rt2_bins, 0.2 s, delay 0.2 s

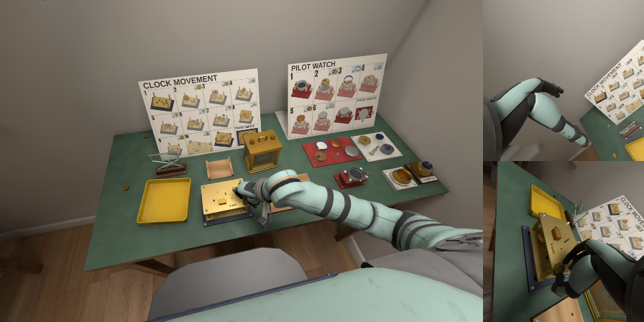R 320 -84 83, -1 0 -100, 76 64 -1, 11, tips 13 23 90, 14 57 91, 6 36 63. L 538 192 565, 0 0 -100, -100 0 0, 81, tips 13 10 103, 18 -89 104, 3 -90 105. Base. Head -12 53. Camera 78 -17 652, 57 -12 -82, -21 -98 0

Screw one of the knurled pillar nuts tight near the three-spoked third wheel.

0 128 128 128 128 128 128 224 126 128 127 128 127 128 128 128 128 128 128 128 128 128 128 0 128 128 128 128 128 128 128 128 128 128 128 128 128 128
